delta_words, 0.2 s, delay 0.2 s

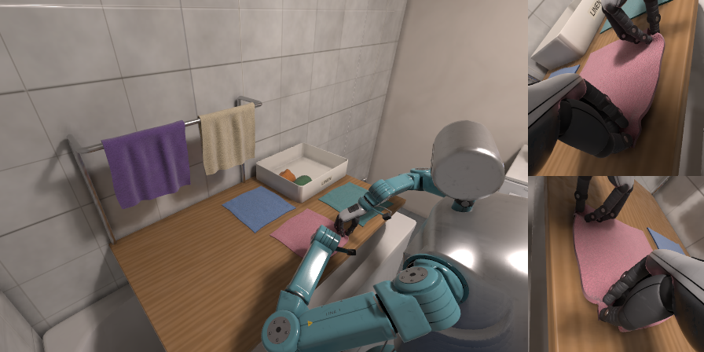R 318 744 787, -3 100 0, -100 -3 1, 4, tips 15 36 125, 21 55 126, 4 56 126. L 187 744 665, 0 100 3, -1 3 -100, 8, tips 15 -34 125, 21 -57 126, 4 -58 125. Base. Camera 762, -1 51 86, 100 1 0

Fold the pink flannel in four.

R down 2 tipaway 0 close 4t500507499i499493498m500496499 L down 1 tipaway 0 close 8t500492500i500510500m500508500 B500500500
